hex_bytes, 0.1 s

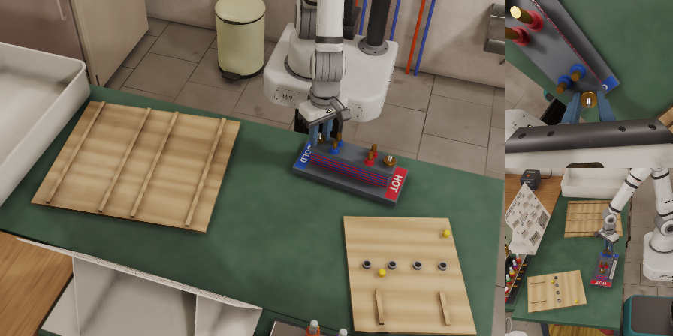R 166 1063 1082, 0 100 0, -86 0 -50, 26. Base. Camera 1156, 0 74 68, 100 0 0

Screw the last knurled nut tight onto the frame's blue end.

80080080080B803AB6E17800800800
